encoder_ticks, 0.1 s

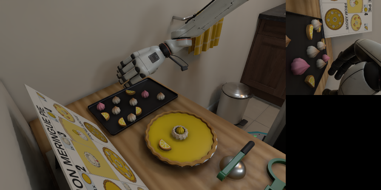R joints 62 43 89 -61 -41 9, 548 -660 930, 31 -68 -67, 95 24 20, 36, tips 21 38 177, 30 95 178, 6 95 177, -18 96 173, -39 99 155. Torso joints 517. Camera 991 -121 1370, -56 -57 -60, -68 73 -6
2755,2538,3058,1355,1587,2151,36,21,38,177,30,95,178,6,95,177,-18,96,173,-39,99,155,517

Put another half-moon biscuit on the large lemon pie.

2757,2544,3056,1359,1579,2149,36,21,38,177,30,95,178,6,95,177,-18,96,173,-39,99,155,517
